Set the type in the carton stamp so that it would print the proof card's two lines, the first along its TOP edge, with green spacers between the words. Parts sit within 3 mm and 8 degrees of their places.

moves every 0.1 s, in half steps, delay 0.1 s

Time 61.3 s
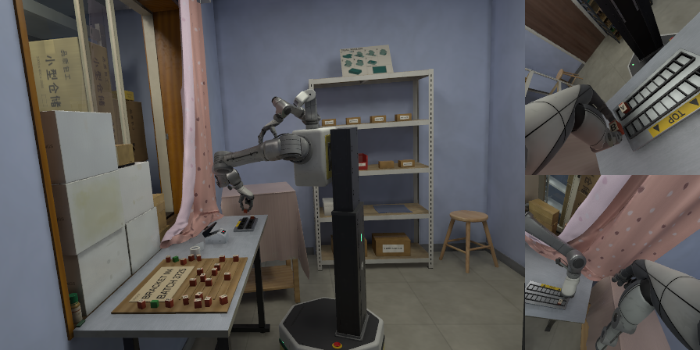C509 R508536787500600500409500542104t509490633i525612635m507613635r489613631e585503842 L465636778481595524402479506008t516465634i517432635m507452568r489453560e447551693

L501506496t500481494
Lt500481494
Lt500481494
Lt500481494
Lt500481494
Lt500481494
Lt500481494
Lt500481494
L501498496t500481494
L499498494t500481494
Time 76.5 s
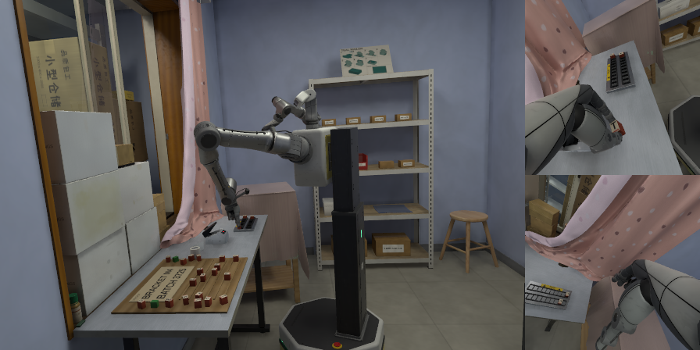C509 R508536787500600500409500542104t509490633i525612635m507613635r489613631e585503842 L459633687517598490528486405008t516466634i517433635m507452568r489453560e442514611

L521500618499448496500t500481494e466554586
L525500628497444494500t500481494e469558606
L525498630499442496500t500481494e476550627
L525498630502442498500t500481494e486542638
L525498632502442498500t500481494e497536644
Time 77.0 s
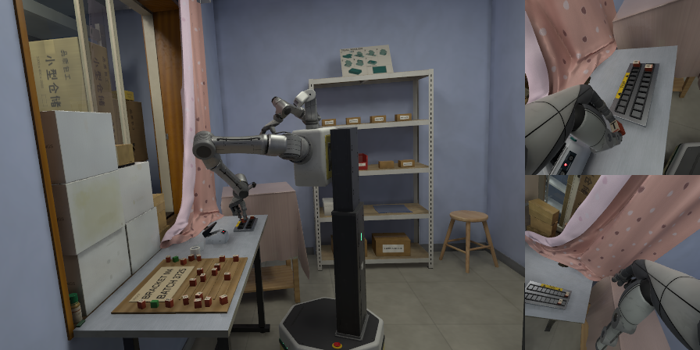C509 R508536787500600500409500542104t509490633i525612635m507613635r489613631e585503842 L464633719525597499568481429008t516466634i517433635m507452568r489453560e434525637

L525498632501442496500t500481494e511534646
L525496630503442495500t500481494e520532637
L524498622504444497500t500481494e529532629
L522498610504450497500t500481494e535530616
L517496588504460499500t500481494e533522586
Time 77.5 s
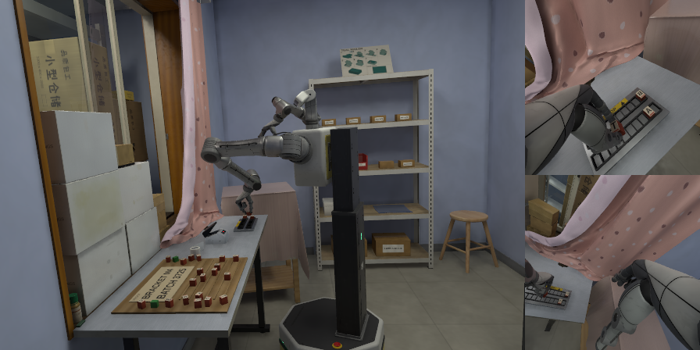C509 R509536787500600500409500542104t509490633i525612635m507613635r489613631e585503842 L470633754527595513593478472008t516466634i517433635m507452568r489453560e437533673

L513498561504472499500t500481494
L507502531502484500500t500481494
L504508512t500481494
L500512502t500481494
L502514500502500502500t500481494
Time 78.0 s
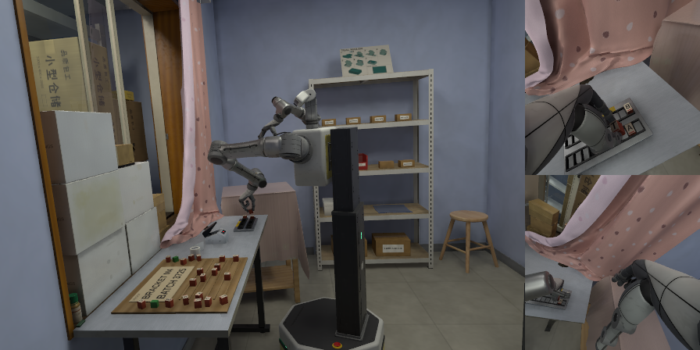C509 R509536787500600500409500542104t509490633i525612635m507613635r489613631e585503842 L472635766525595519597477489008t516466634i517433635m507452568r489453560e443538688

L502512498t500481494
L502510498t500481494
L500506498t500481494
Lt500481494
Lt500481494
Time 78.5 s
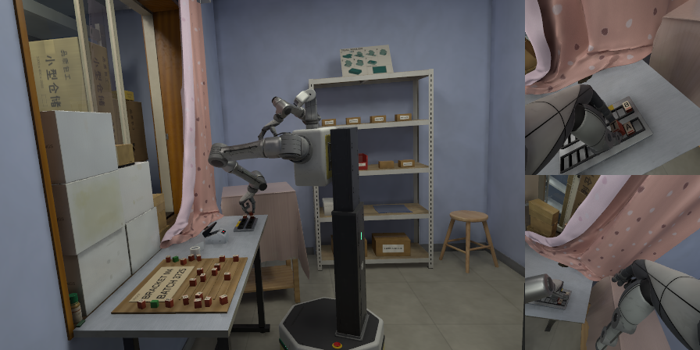C509 R509536787500600500409500542104t509490633i525612635m507613635r489613631e585503842 L472638766524595520597478489008t516466634i517433635m507452568r489453560e443541688

Lt500481494
Lt499481494
Lt499481494
Lt499481494
Lt499481494
L501500496t499481494
L501500494t499481494
Lt499481494
Lt499481494
Lt499481494
Lt499481494
Lt499481494
Lt499481494
Lt499481494
Lt499481494
Lt499481494
L500504498502500500500t499481494
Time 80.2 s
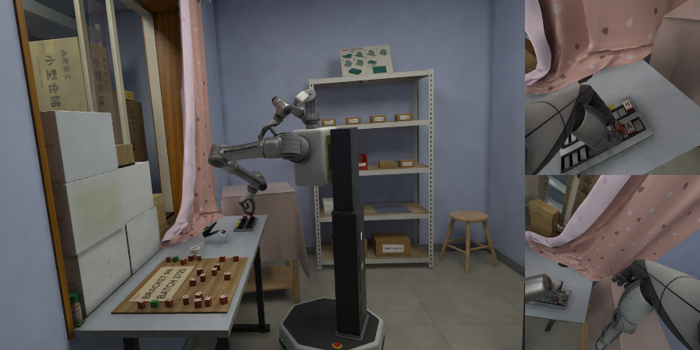C509 R509536787500600500409500542104t509490633i525612635m507613635r489613631e585503842 L472638766524595520597478489008t516466634i517433635m507452568r489453560e443542687

L499514496504500499500t499481494
L501520496504500501500t499481494
L504518497t499481494
L504512497t499481494e501528494
L502508498t499481494e498532486
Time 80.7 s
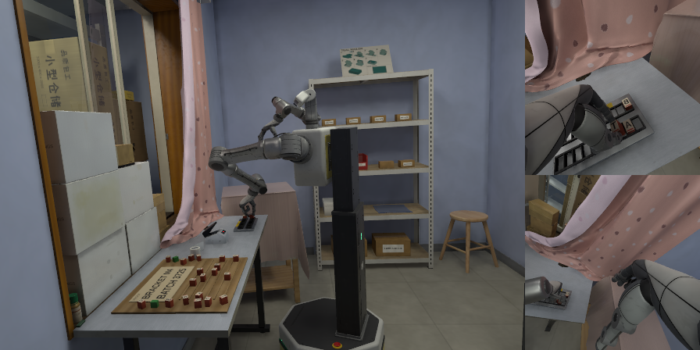C509 R508536787500600500409500542104t509490633i525612635m507613635r489613631e585503842 L473642766524595522597478489008t516466634i517433635m507452568r489453560e443546687

L497504496t499481494e498524488
L495502493t499481494e497506490
L495500495t499481494e500502498
L500502498500500502500t499481494
L504504501494500511500t499480494
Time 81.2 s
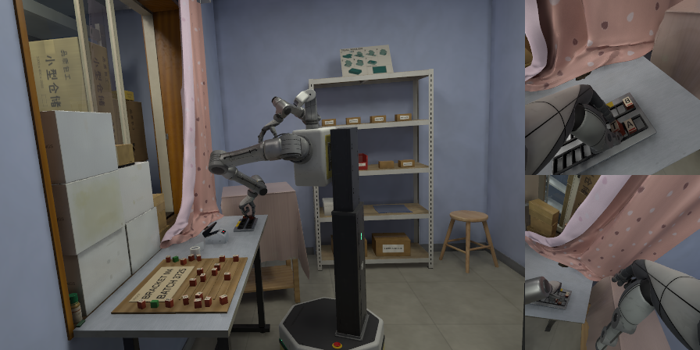C509 R509536787500600500409500542104t509490633i525612635m507613635r489613631e585503842 L472643765524595522597478489008t516467634i517433635m507452568r489453560e443550684

L511506504483500521500t499480494
L513506508476500530500t499480493e541508571
L514508510474500532500t499480493e549524572
L511504506479500525500t499480493e540522553
Lt499480493e520508525
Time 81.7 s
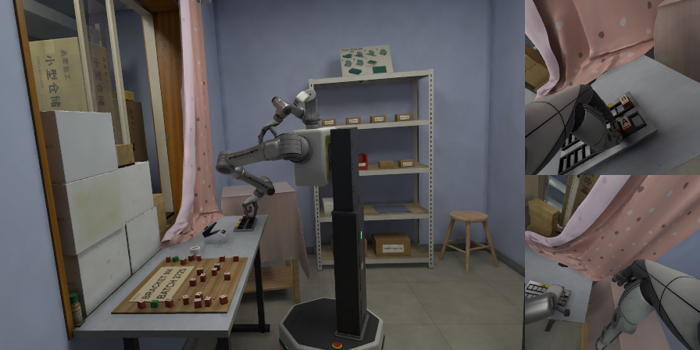C509 R509536787500600500409500542104t509490633i525612635m507613635r489613631e585503842 L474646767502600504600498491008t516466634i517433635m507452568r489453560e450552697

Lt498481493
Lt498481493
L502500498t499482494
Lt499491498i501509498
Lt500500501i500499500
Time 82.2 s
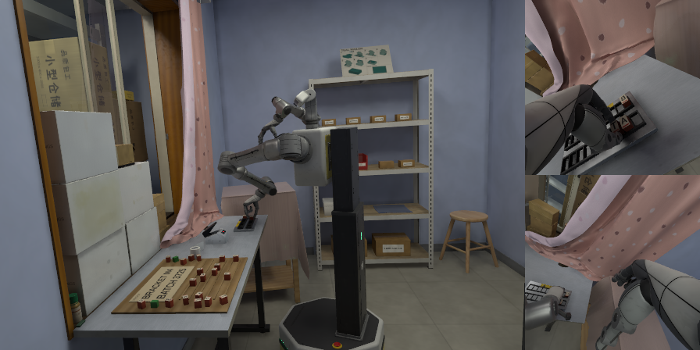C509 R508536787500600500409500542104t509490633i525612635m507613635r489613631e584503842 L474646767500600502600500491008t516467634i517433635m507452568r489453560e453553701

Lt500501500
hold
Lt500500499i500500499
Lt500501500i500499500
Lt500503500i500496500
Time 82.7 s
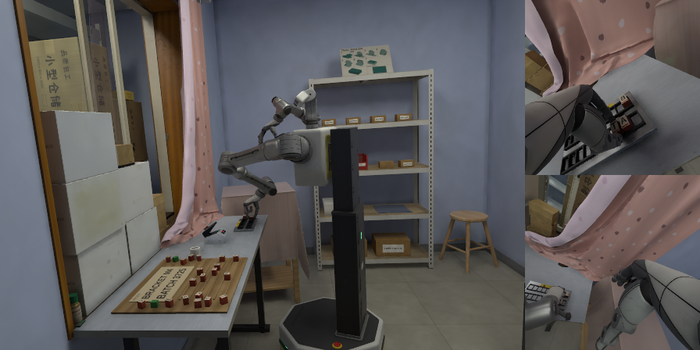C509 R509536787500600500409500542104t509490633i525612635m507613635r489613631e585503842 L474646767500600502600500491011t515469634i516431635m507452568r489453560e453553701

Lt500503500
Lm500501504r500502503
Lm500501507r500503507
L502492498i500499500m500502508r500503507
L502486498m500500505r500501506
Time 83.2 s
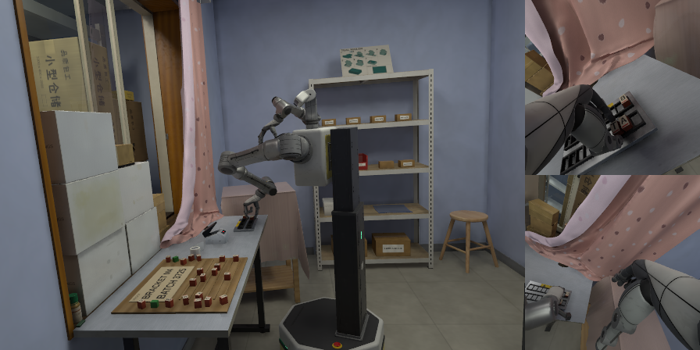C509 R509536787500600500409500542104t509490633i525612635m507613635r489613631e585503842 L474645767500600502600500491016t515472634i517427635m507453575r489456566e453553701

L499476496500502500500m500500505r500500504
L499464494m500500502r500500503
L497454482500506500500m500500502
L492452463500514500500m500499502r500500501e474456472
L485458440500524500500e460452445
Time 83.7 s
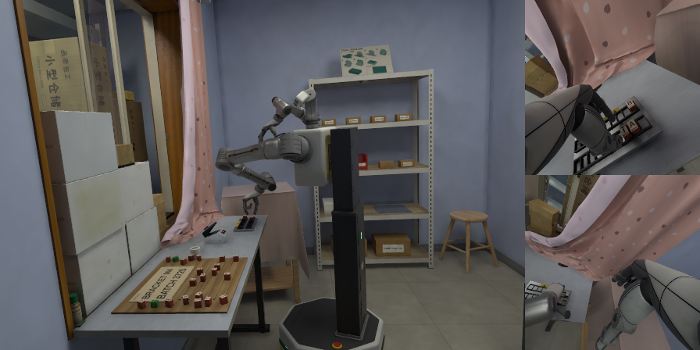C509 R509536787500600500409500542104t509490633i525612635m507613635r489613631e585503842 L473637764500600502599500487016t515472634i517426635m507454579r489456571e450548698

L477468414500532500500t500501500e452452422
L472480395500540500500e449452400
L469490383498544500500
L468498381498546498500
L464500382498546498500e466466351
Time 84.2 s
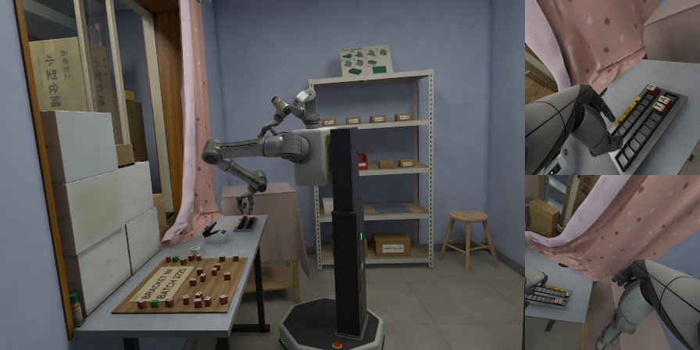C509 R508536787500600500409500542104t509490633i525612635m507613635r489613631e585503842 L466631739500600502589501454017t515473634i517426635m507453580r489456571e438536675

L462500380500546498500e481474333
L460500381500546498500e496488307
L456500379500546500500e518494295
L450502378500546500500e541488296
L446502379500546500500e558476318
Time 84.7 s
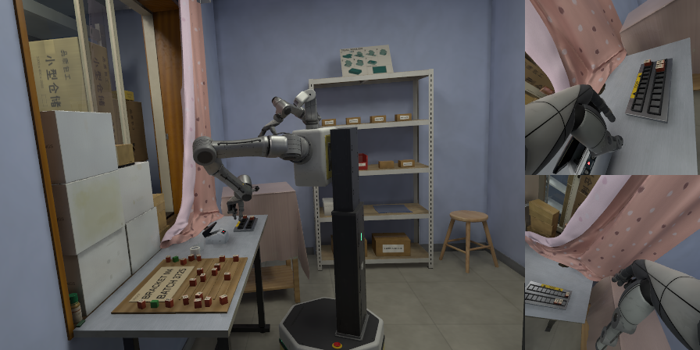C509 R508536787500600500409500542104t509490633i525612635m507613635r489613631e585503842 L456631707500600501561501421017t515473634i517426635m507453580r489456571e435531628

L442500383500546500500e565466353
L438500384498546500500
L434500382498546498500
L430500383500546498500
L426500382500546498500
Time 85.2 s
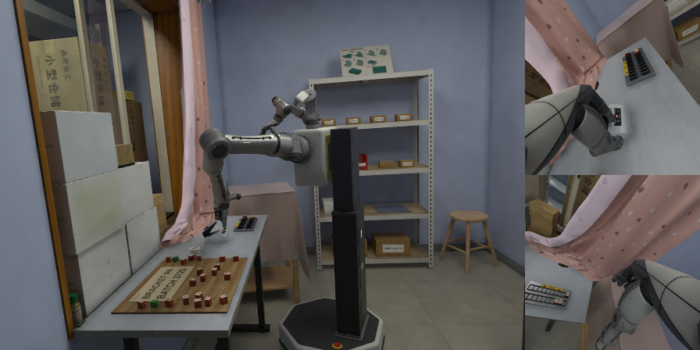C509 R508536787500600500409500542104t509490633i525612635m507613635r489613631e585503842 L440631675500600500521500402017t515473634i517426635m507453580r489456571e453523589

L424504382500546500500
L422506384498546500500
L421512386498546500500
L419516391498544500500
L425522402500540500500
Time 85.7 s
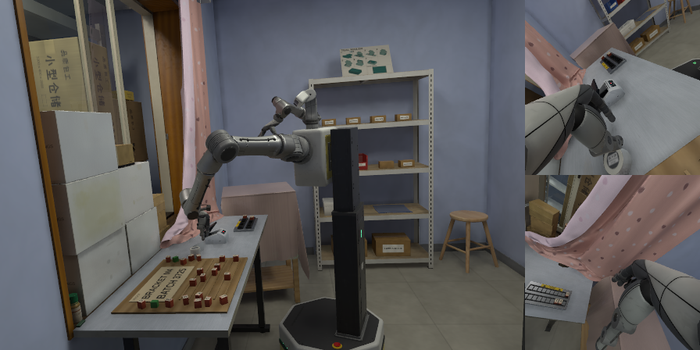C509 R508536787500600500409500542104t509490633i525612635m507613635r489613631e585503842 L421633644500600500478500403017t515473634i517426635m507453580r489456571e461525579

L437524418498534500500
L455524442498524500500
L473522468498514500500
L486518488
L493510497
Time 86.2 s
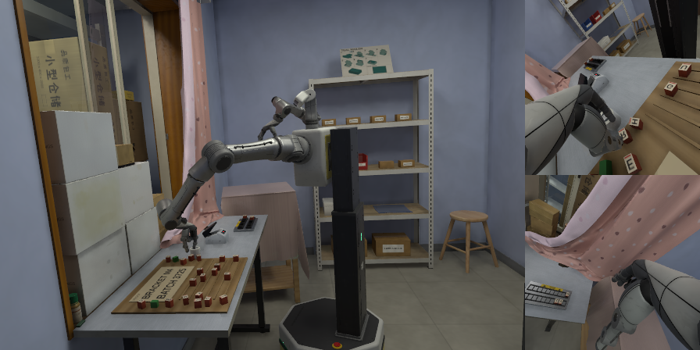C509 R508536786500600500409500542104t509490633i525612635m507613635r489613631e585503842 L408640626501600501455501411017t515473634i517426635m507453580r489456571e455534584

L500506502
L502502502
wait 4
L502498502
L503498504
hold
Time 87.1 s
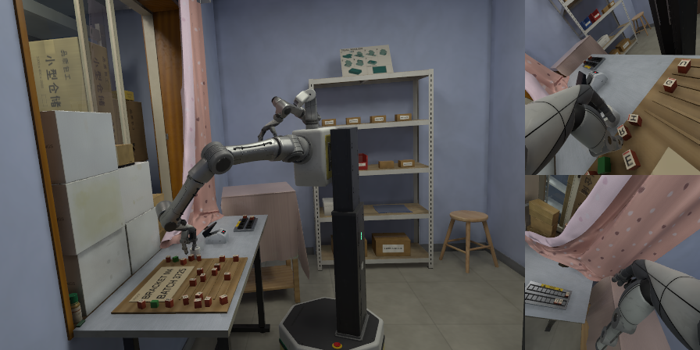C509 R508536787500600500409500542104t509490633i525612635m507613635r489613631e585503842 L408641626500600500455500410017t515473634i517426635m507453580r489456571e455536585

hold
hold
L506506499
L510516497t500495499i500505499m500500499
L508522497t500499500i500501500m499500500
L504522499500500502500t500498500i500502500
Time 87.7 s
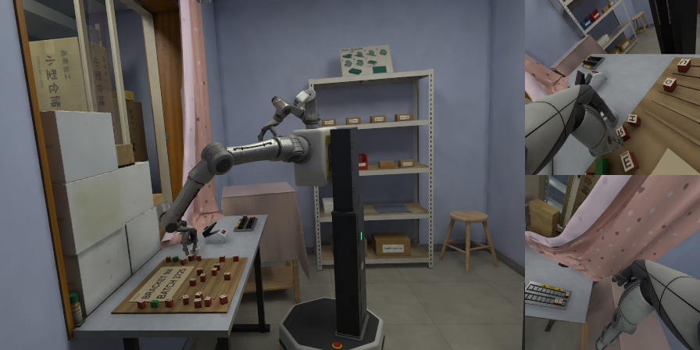C509 R508536787500600500409500542104t509490633i525612635m507613635r489613631e585503842 L409643626500600500456500410016t515472634i517427635m507453580r489456571e455537585

L502518502t500492498i501508498m500500498r500500498
L502512502t500501500i500499500m500500501r500500501
Lt500495499i500505499m500500499r500500499
Lt499503501i499497501m500500501r500500501
Lt500495499i500505499m500500499r500500499
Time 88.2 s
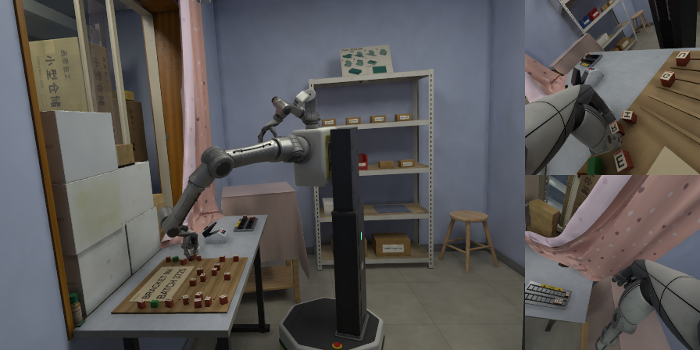C509 R508536787500600500409500542104t509490633i525612635m507613635r489613631e585503842 L409648626500600500456500410011t516469633i517430635m507453580r489456571e454540586

Lt501489497i502511497m500500497r500500497
Lt501486496i502514496
Lt501484495i502515495m500500497r500500497
L502496500t501484495i502515495m500500497r500500497
L502490500t501483495i502516495m500500497r500500497
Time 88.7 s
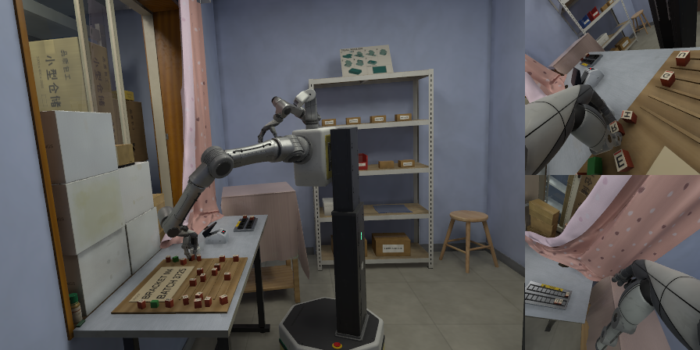C509 R508536787500600500409500542104t509490633i525612635m507613635r489613631e585503842 L409648626500600500456500410008t516466633i517433634m507453576r489456567e454540586

L502480500t501484495m500500497r500499497
L502466502t501484495m500500497r500499497
L505454505t501484495m500500497r500499497
L509442517500504500500t501483495m500500497
L515432536500508502500t501483495m500499497r500499498
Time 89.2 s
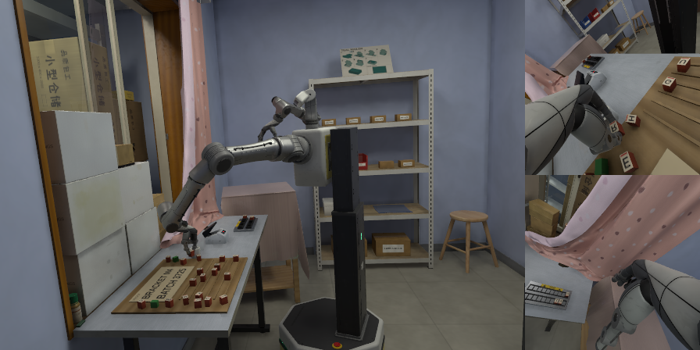C509 R508536786500600500409500542104t509490633i525612635m507613635r489613631e585503842 L409641626499600500456500410008t516466633i517433635m507453571r489455562e455535584

L527428563499514504500t501484495
L537430589499522504500t501484495r500499499
L545438611499526504500t501484495m500499499
L551446624499530506500t501484495e474468540
L553460628501530506500t501484495e464474556
